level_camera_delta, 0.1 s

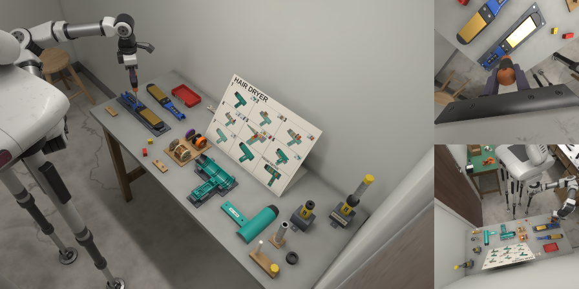R -292 811 1064, 0 100 1, 27 1 -96, 31. Base. Camera 1021, 5 75 66, 100 -7 0

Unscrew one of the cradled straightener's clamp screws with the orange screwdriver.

R500507500499438500490 B500500500
